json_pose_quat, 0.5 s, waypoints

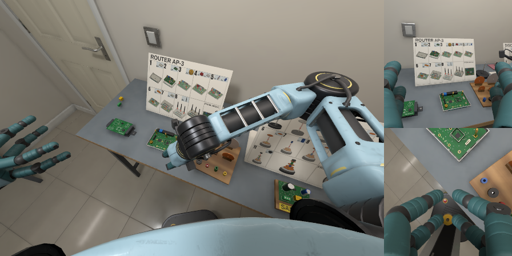R 317 12 1018, 24 24 -94, 30 -94 -17, 10, tips 19 -13 131, 19 13 131, -19 13 131, -19 -14 131. L 339 302 1181, 71 -70 -7, -70 -71 7, 112, tips 19 66 131, 19 -66 131, -19 -66 131, -19 66 131. Base. Camera 124 -9 1456, 57 -8 -81, -14 -99 0
{"right": {"position": [0.317, 0.012, 1.018], "rotation": [0.105, -0.974, -0.141, -0.139], "gripper": 0.010, "thumb": [0.019, -0.013, 0.131], "index": [0.019, 0.013, 0.131], "middle": [-0.019, 0.013, 0.131], "ring": [-0.019, -0.014, 0.131]}, "left": {"position": [0.339, 0.302, 1.181], "rotation": [0.282, 0.686, -0.256, 0.620], "gripper": 0.112, "thumb": [0.019, 0.066, 0.131], "index": [0.019, -0.066, 0.131], "middle": [-0.019, -0.066, 0.131], "ring": [-0.019, 0.066, 0.131]}, "base": [0.000, 0.000, 0.000]}

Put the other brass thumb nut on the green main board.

{"right": {"position": [0.427, 0.045, 0.961], "rotation": [0.072, -0.950, -0.235, -0.192], "middle": [-0.019, 0.005, 0.128], "ring": [-0.019, -0.005, 0.128]}}
